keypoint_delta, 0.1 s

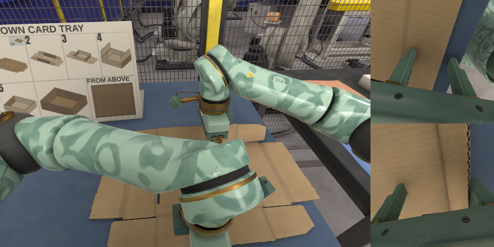R 64 357 335, 1 100 -2, -11 2 99, 85. L 27 365 122, -1 100 9, 9 9 -99, 50. Base. Head -3 40. Camera 383, 0 64 77, 100 0 0

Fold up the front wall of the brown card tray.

R500503494500499499500500499 L500505503500499499500499499 B500500500
